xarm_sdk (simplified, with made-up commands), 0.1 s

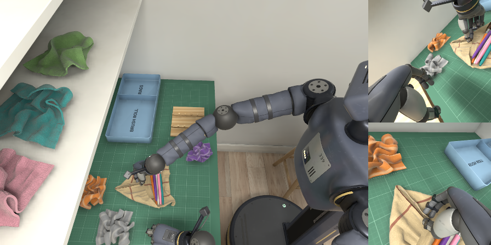R 722 -53 805, 7 26 -96, 57 -81 -18, 6, tips 15 38 123, 24 59 124, 6 59 124, -10 41 64, -21 40 58. L 599 190 877, 20 -6 -98, -93 30 -21, 44, tips 15 -17 124, 24 -76 125, 7 -76 125, -10 -41 66, -21 -39 60. Base. Camera 513 447 1840, 3 -63 -78, -100 -4 0
right.set_servo_cartesian([722.0, -53.5, 805.2, -169.6, -11.8, 32.9])
right.set_gripper_position(52)
right.move_thumb(15.3, 38.2, 122.6)
right.move_index(23.6, 59.4, 124.5)
right.move_middle(6.2, 58.6, 124.1)
right.move_ring(-9.7, 40.6, 63.7)
right.move_little(-21.2, 39.6, 57.8)
left.set_servo_cartesian([599.1, 189.6, 877.3, -168.0, -0.1, -107.9])
left.set_gripper_position(394)
left.move_thumb(14.5, -16.8, 124.3)
left.move_index(24.0, -76.2, 125.5)
left.move_middle(6.6, -76.3, 125.2)
left.move_ring(-9.6, -40.6, 65.6)
left.move_little(-21.5, -39.1, 59.8)
base.move(0.0, 0.0, 0.0)

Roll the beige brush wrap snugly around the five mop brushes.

right.set_servo_cartesian([721.8, -52.4, 805.0, -169.6, -11.8, 32.9])
right.set_gripper_position(33)
right.move_thumb(15.3, 37.1, 123.1)
right.move_index(23.6, 60.1, 124.6)
right.move_middle(6.3, 58.7, 124.5)
right.move_ring(-9.7, 40.5, 63.8)
right.move_little(-20.7, 38.9, 57.8)
left.set_servo_cartesian([599.1, 189.7, 877.3, -168.0, -0.1, -107.9])
left.set_gripper_position(393)
left.move_thumb(14.6, -16.8, 124.3)
left.move_index(24.0, -76.0, 125.5)
left.move_middle(6.6, -76.2, 125.2)
left.move_little(-20.6, -38.7, 59.7)
